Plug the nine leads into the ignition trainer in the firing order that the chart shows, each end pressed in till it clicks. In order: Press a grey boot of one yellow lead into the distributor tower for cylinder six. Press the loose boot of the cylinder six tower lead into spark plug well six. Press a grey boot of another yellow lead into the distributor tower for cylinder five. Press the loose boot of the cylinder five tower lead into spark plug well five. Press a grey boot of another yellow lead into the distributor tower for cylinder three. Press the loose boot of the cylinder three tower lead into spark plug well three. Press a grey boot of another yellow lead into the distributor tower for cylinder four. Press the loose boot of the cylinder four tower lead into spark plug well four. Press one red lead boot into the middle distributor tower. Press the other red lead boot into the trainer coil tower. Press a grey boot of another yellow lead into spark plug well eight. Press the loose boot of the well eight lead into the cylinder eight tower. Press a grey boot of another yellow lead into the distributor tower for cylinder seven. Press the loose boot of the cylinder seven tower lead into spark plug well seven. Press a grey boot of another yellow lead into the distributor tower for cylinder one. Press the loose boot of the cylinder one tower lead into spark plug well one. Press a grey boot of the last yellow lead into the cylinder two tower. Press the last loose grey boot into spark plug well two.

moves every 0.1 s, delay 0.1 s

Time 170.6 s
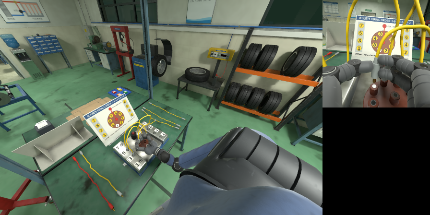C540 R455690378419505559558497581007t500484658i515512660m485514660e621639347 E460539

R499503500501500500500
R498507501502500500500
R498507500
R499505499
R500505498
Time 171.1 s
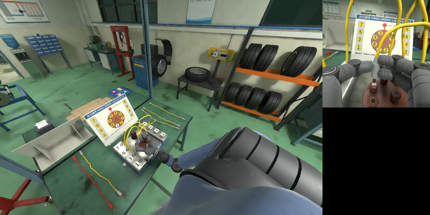C540 R454694379419504559558496581007t500484658i515512660m485514660e619642346 E460539

R501504498
R500502499
hold
hold
hold
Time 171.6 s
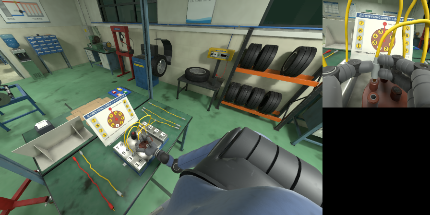C540 R454695379419505559558496581007t500484658i515512660m485514660e619642346 E460539

R500503499
R500507499
R500509498
R500509499
R500509499
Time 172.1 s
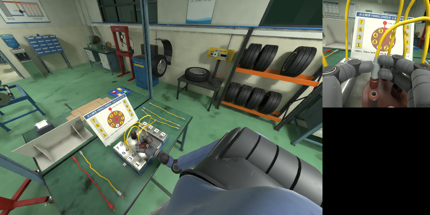C540 R454697380419504559558496581007t500484658i515512660m485514660e618643345 E460539

R500509499500500499500
hold
hold
R499502499
R499498499
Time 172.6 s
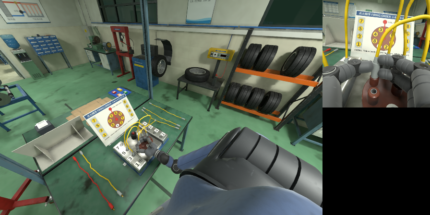C540 R454698380419505559558496581007t500484658i515512660m485514660e618644345 E460539

hold
R499498499
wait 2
Rt500516489i500487492m500485492
Rt500507495i500497496m500495496
Rt500496500i500507499m500505499
Rt500492501i500511500m500509500
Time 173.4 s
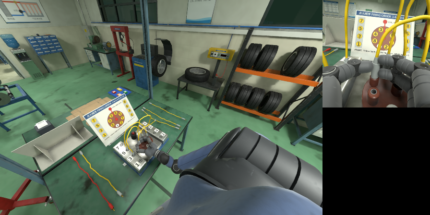C540 R454698379419505559558496581008t500483658i515512659m485514660e619643345 E460539

Rt500491502i500511502m500509501
Rt500494500i500507501
R500499498t500498499i500502500m500502500
hold
R504498495t500501500e503496503
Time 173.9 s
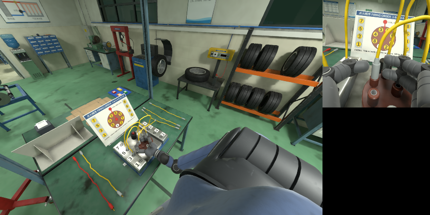C540 R454698379419505559558496581026t500475658i515523660m485523660e619643345 E460539

R512496490e508492501
R521493485e516487498
R529490478e522483495
R533486474e524480495
R536482473e525477496
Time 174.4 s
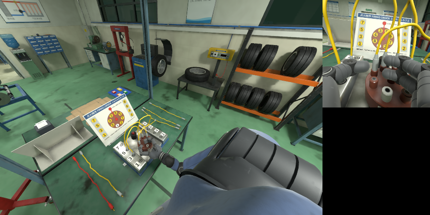C540 R466694370419506558558496581025t500476658i515523660m485523660e627636343 E460539

R533480476e523476497
R526479480e519478499
R517478486
R507478493
R501483497
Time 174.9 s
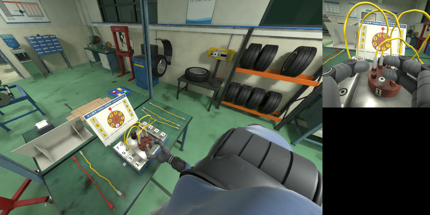C540 R478683362419506558558495581025t500476658i515523660m485523660e636625343 E460539

R499491499
hold
hold
hold
B500498501
B500494502
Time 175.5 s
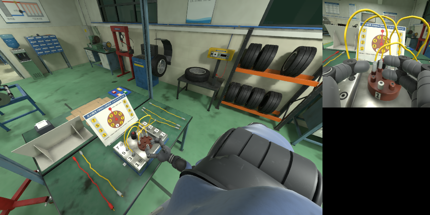C540 R478681362419505558558496581025t500476658i515523660m485523660e637625344 E460539

B499488504
B498481506
B498475508
B498469510
B498465511
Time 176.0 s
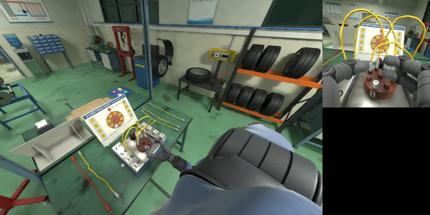C540 R479681362419505559558496581025t500476658i515523660m485523660e638624346 E460539

B498461512
B497458513
B497456514
B497456514
B497456514
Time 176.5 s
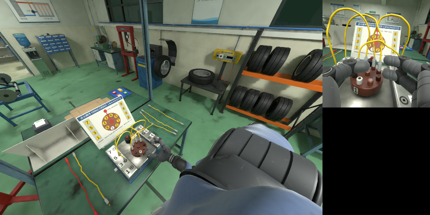C540 R479681362419505559558496581025t500476658i515523660m485523660e638624346 E460539

B497457514
B497459513
B498463512
B498467510
B498472508
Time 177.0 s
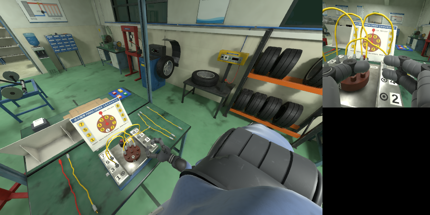C540 R478681361419505558558496581025t500476658i515523660m485523660e637625344 E460539

B498478507
B499484505
B500491503
hold
hold
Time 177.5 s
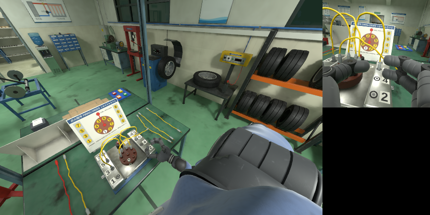C540 R478681361419505558558496581025t500476658i515523660m485523660e636625343 E460539

hold
hold
hold
hold
hold
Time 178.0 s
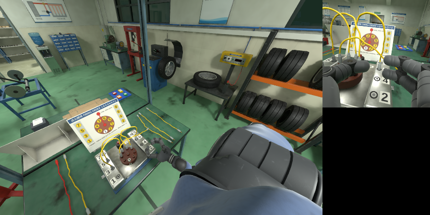C540 R478681362419505558558496581025t500476658i515523660m485523660e637624344 E460539

hold
R498498504502490499500
R497500512503479498500
R494506525504475497500
R491511535505475497500
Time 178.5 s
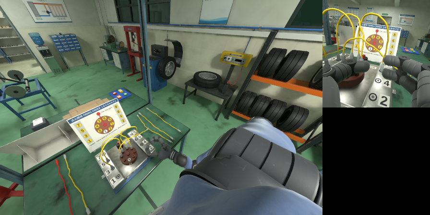C540 R477681364411504546546493589025t500476658i515523660m485523660e638615350 E460539

R489514543505473497500
R489514547506472497500
R491512544505474495500
R493509541505477493500
R495507537505480492500
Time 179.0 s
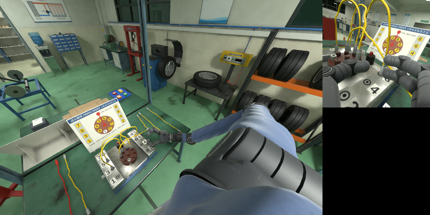C540 R471688385400506502500482598025t500476658i515523660m485523660e634602362 E460539

R497504532505484491500
R498502528505486491500
R498502527505487491500
R498502526505487491500
R498501524505488490500
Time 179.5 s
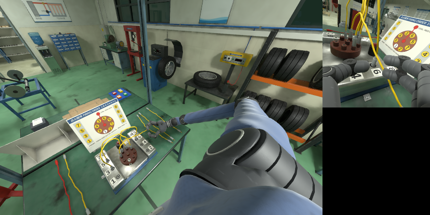C540 R470692402406521473469476592025t500476658i515523660m485523660e625599372 E460539

R499501523505489490500
R499501523505489491500
R499500522505489491500
R498501522506490490500
R497502522506490490500
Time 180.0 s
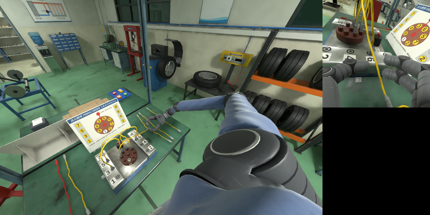C540 R470694416419539456445476580025t500476658i515523660m485523660e609595384 E460539

R496503522506490490500
R497502522506490490500
R496504523507489489500
R494507528509486486500e431492526
R492509531510484484500e416492526
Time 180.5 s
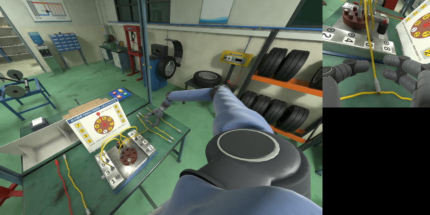C540 R470697429437558448427479565025t500476658i515523660m485523660e584590397 E460539

R491513527511483482500e408487525
R490520519514481480500
R491526509515480480500
R493531497514482482500e430489507
R496532489511486487500e451495502
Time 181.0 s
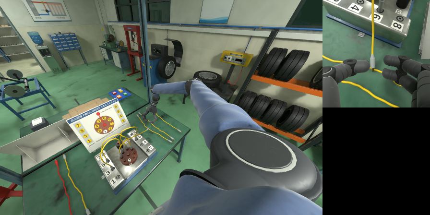C540 R467707440472581448408493539025t500476658i515523660m485523660e551585404 E460539

R497527488507492493500
R499520491503498497500
R500510495
hold
hold
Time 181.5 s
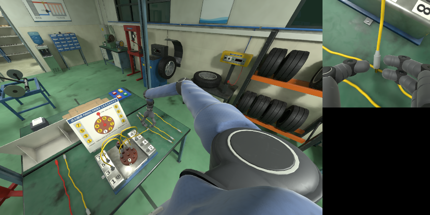C540 R466720437488588453404501527025t500476658i515523660m485523660e540585405 E460539

hold
hold
hold
R501498498
hold
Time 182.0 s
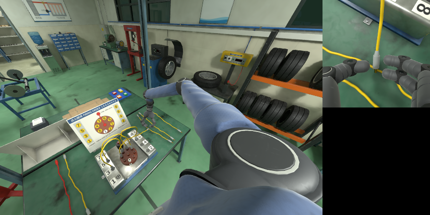C540 R466720437488588454404501527025t500476658i515523660m485523660e540585405 E460539

hold
hold
R498501494
R497505491
R497509489
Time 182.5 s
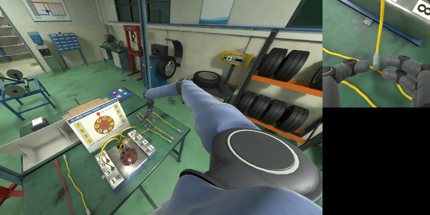C540 R466722435489588454404501527025t500476658i515523660m485523660e540586405 E460539

R498510490
R499509492
R499506494
hold
R500499498
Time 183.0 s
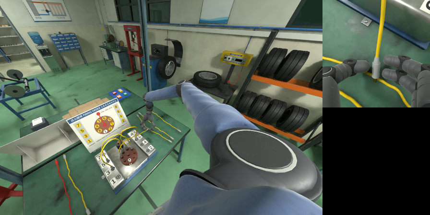C540 R465726432488588454404501527025t500476658i515523660m485523660e540589404 E460539

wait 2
Rt500505500i500496500m500495500
hold
Ri500496500m500495500
Rt500503500i500496500m500495500
Ri500496500m500495500
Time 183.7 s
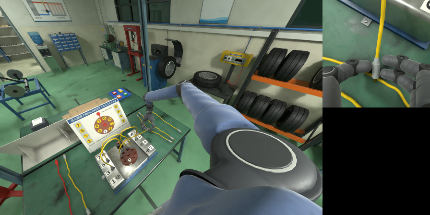C540 R465726432488588454404501527016t500480658i515519660m485518660e540589404 E460539

Rt500503500i500496500m500499500
Rt500498500i500496500m500501500
Ri500496501
Ri500495500
Ri500495500
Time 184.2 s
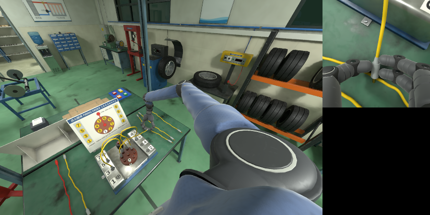C540 R465726432488588454404501527013t500480659i515513660m485517660e540589404 E460539

Ri500495500
Rt500505499i500498499m500497499
Rt500512494i500494495m500492496
Rt500518490i500489492m500487493
R500493498t500517489i500486491m500486492
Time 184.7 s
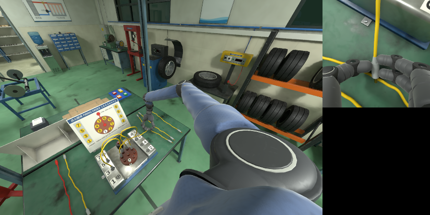C540 R465726432488588454404501527008t500482658i515510660m485515659e540589404 E460539

R500483498t500518489i500485491m500485492
R501471499499502501500
R501461498497506502500i500484491
R503460493494511505500t500518489e533490501
R506468484490515509500e547499497
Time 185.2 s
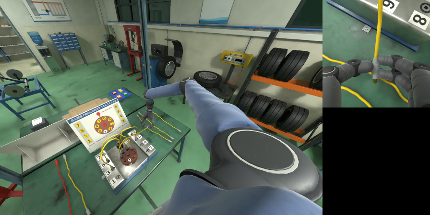C540 R465716432485587453405500531007t500483658i515510660m485514659e548584405 E460539

R510479475488516511500
R511489467488516513500
R507495462487516514500
R503497461487516515500e558519478
R499496460487515516500e551513479
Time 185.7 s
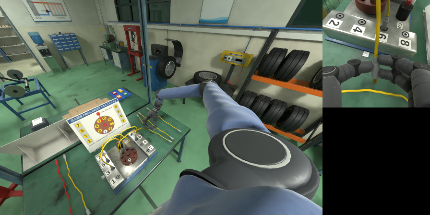C540 R468705418455571446418492557007t500483658i515510660m485514659e580588398 E460539

R496493458486513517500e543511480
R498489459485511517500e537513480
R504485461485510516500e536511480
R506482464484510515500e532509481
R503483464483509515500e524512483
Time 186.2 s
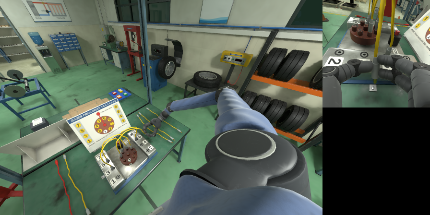C540 R466699396426538445437489577007t500483658i515510660m485514659e607592386 E460539

R496490466483507515500e511522486
R485502471485506513500
R477512478489505509500
R478514484494503505500
R484510489
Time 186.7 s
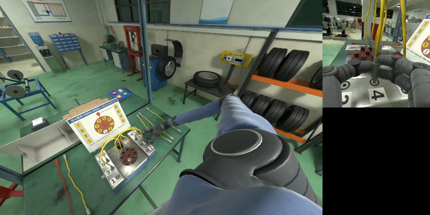C540 R459698382415509448447497585007t500483658i515510660m485514659e606606381 E460539

R493505493
hold
hold
hold
hold
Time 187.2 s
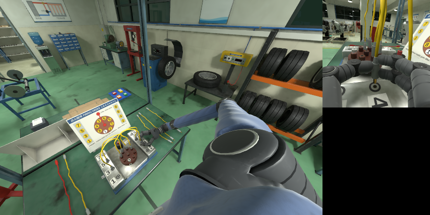C540 R457700380415508448448497585007t500483658i515510660m485514659e605608381 E460539

hold
R499499499
R498499499
hold
hold
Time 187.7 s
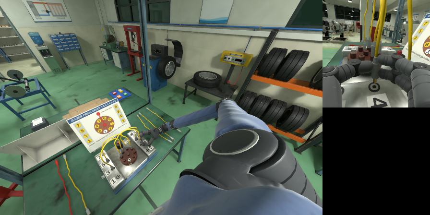C540 R456700380415508448448497585007t500483658i515510660m485514659e605608381 E460539

R500500499498500501500
R501502500496500502500
R501503500495500502500
R500502500
R500504499499501501500
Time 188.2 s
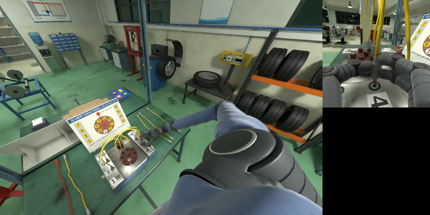C540 R456702381415503448448501585007t500483658i515510660m485514659e604612380 E460539

R500504498
R500504498
R499503499
R499502499
hold
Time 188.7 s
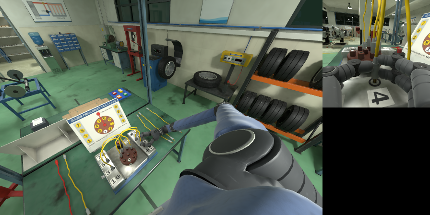C540 R456704381414502449449501586007t500483658i515510660m485514659e603615379 E460539

hold
R500503498
R500507498
R500509499
R500509499
R500510498500500499500
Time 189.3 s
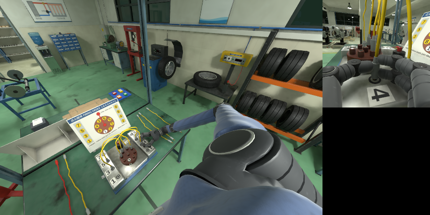C540 R456707381414502449449501586007t500483658i515511660m485514659e601616379 E460539

R500510498
hold
R500505498
R500502498
R500498498
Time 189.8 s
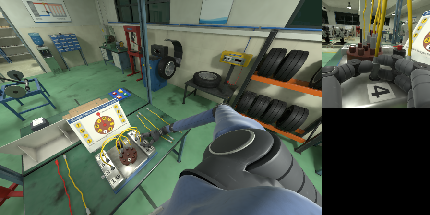C540 R456708382414502448448501586007t500483658i515510660m485514659e600617380 E460539

hold
R500498498
hold
hold
hold
R499498498t500518489
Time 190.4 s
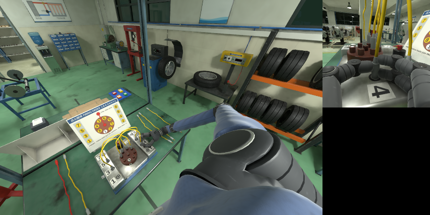C540 R457707381414502449449501586007t500483658i515510660m485514659e602616378 E460539

Rt500512492i500490494m500491495
Rt500501498i500503498m500501499
Rt500493500i500511500m500508501
Rt500492501i500513500m500509501
Rt500492502i500511501m500508501
Rt500497501i500504501m500503501
Ri500501500
R502498500m500499500
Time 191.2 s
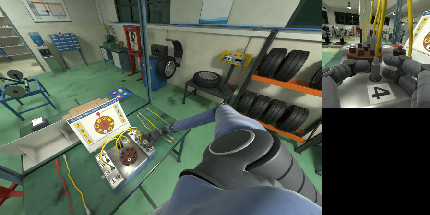C540 R456707381414502449449501586026t500475659i515524660m485524660e602616379 E460539

R509497504
R517495509
R526492515
R531487518
R531476518
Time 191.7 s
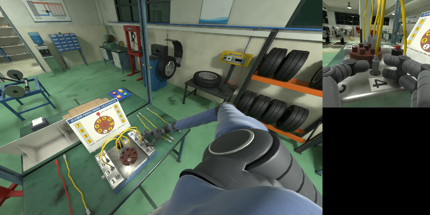C540 R466705386414503449449501586026t500475659i515523660m485523660e608611378 E460539

R527465515
R523459513e521472500
R519456510e520472499
R516454509e520472497
R515454508
